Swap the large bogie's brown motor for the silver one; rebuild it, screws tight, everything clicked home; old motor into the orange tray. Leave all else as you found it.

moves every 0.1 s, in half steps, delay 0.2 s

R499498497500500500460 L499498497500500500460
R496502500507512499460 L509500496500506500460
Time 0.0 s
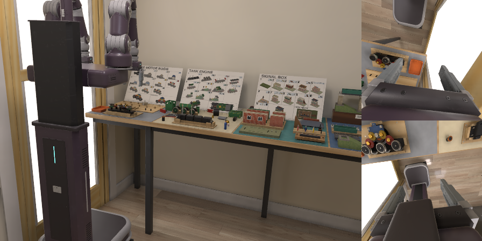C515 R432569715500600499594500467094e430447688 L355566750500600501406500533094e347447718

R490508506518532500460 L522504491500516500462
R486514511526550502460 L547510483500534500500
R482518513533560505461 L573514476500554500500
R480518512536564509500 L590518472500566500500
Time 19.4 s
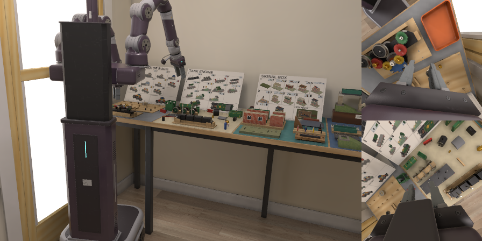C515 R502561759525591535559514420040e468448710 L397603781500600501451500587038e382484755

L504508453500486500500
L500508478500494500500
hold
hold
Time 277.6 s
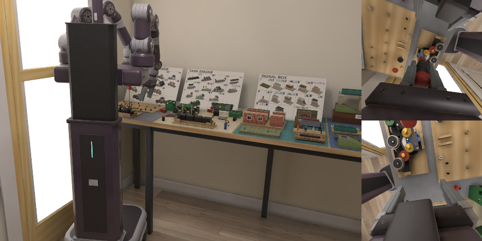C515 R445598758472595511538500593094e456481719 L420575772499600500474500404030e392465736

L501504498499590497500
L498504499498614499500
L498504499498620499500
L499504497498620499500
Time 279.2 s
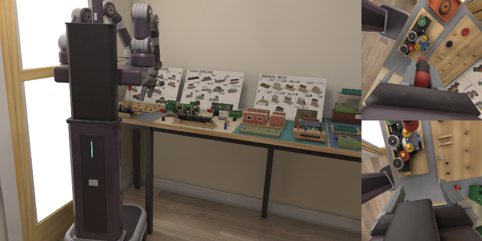C515 R445598758472595511538500593094e456481719 L421576771500600499505501600030e392466736

L500504500501530498500
L500504500503510499500
hold
hold
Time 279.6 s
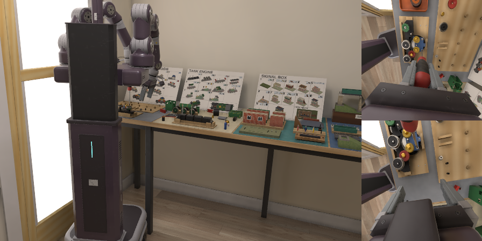C515 R445598758472595511538500593094e456481719 L421576771500600499553501585030e392466736

L500504500501548498500
L498504499501594498500
L498504499502614496500
L498504499502616496500
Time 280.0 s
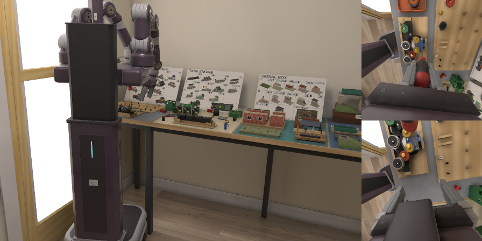C515 R445597758472595511538500593094e456481719 L421576771500600499563501577030e393466736

L498504499502618496500
L498504499502612496500
L500504500502574496500
L500504500502534496500
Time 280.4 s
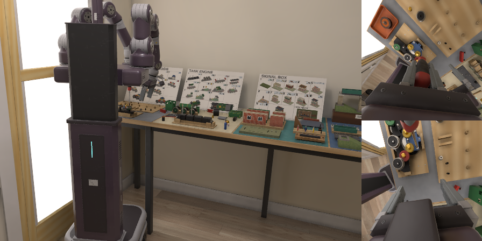C515 R445597758472595511538500593094e456481719 L420576771499600499600501509030e392466736

Le508496506
hold
L503504499
hold
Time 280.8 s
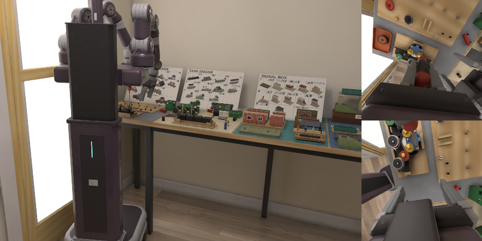C515 R445597758472595511538500593094e456481719 L420576771499600499598500480030e392466736

L501504498501512498500
L501504498502530496500
L501504498502546496500
L501504498502538496500
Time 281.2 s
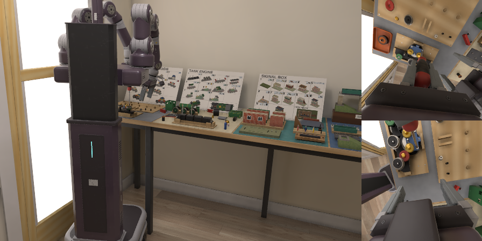C515 R445598758472595511538500593094e456481719 L420576771499600499598501479030e393466736

hold
hold
L500504500499490497500
L502504501501474498500
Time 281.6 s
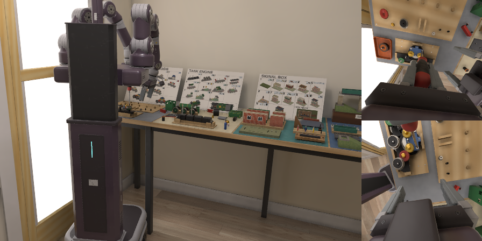C515 R445597758472595511538500593094e456481719 L420576771499600500592501461030e393466736

L501500498501476498500
L501498498
L501490498
R501498498 L501482498
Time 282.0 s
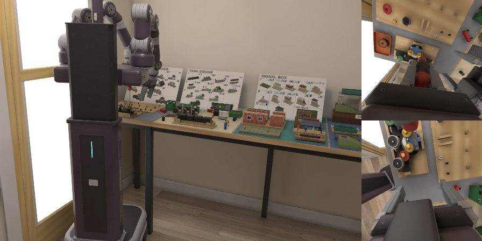C515 R445598758472595511538500593094e456481719 L420576771499600499596501473030e393466736

R510492498 L499474497
R523484498e517482511 L497468496e496492496
R547470499 L498458495
R565458499499498502460e538464505 L499454493504496497500e492486489
